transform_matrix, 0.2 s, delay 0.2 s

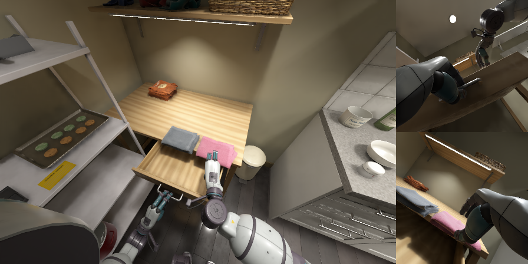R 502 22 886, 73 6 -68, 67 5 74, 50, tips 22 23 153, 30 94 155, 6 94 155. L 337 217 738, 93 -34 -17, -16 6 -98, 0, tips 21 -49 152, 29 -70 154, 6 -69 152. Base. Head 12 48. Camera 154 16 1506, 65 14 -74, 21 -98 0
right matrix: -0.076 0.674 0.735 0.502 0.997 0.047 0.060 0.022 0.006 0.737 -0.676 0.886; gripper: 0.050; thumb: 0.022 0.023 0.153; index: 0.030 0.094 0.155; middle: 0.006 0.094 0.155
left matrix: -0.343 -0.161 0.925 0.337 -0.939 0.065 -0.337 0.217 -0.006 -0.985 -0.174 0.738; gripper: 0.000; thumb: 0.021 -0.049 0.152; index: 0.029 -0.070 0.154; middle: 0.006 -0.069 0.152
base: 0.000 0.000 0.000
head: 0.209 0.837

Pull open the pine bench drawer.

right matrix: -0.076 0.673 0.736 0.501 0.997 0.047 0.060 0.022 0.005 0.738 -0.675 0.887; index: 0.031 0.093 0.155
left matrix: -0.344 -0.158 0.925 0.312 -0.939 0.067 -0.338 0.222 -0.009 -0.985 -0.171 0.739; thumb: 0.024 -0.070 0.143; index: 0.029 -0.055 0.147; middle: 0.006 -0.065 0.150
